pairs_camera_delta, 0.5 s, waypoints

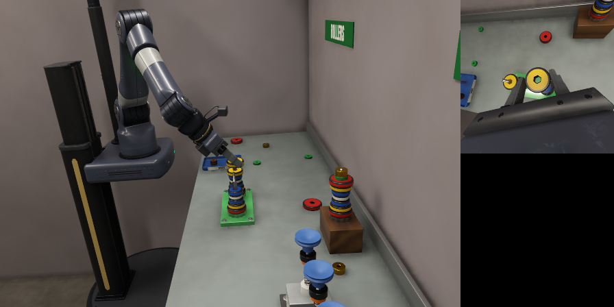R 11 18 1047, 67 58 46, 34 31 -89, 50. Base. Camera 580, -9 -93 -36

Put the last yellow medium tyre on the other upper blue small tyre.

position x=-6 y=+7 z=-5 rotation rx=-0.4 ry=+0.6 rz=+0.3 grip=-8
